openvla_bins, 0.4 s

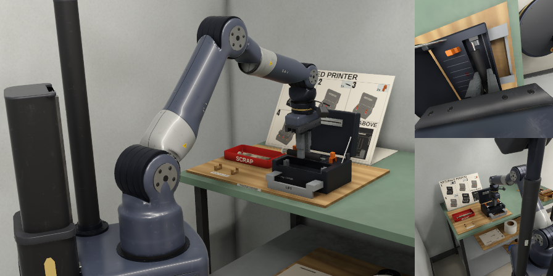R 274 42 1703, 6 95 29, -68 25 -68, 17. Base. Camera 608, -5 -96 -26

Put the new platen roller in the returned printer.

130 133 128 127 128 128 0 128 128 128
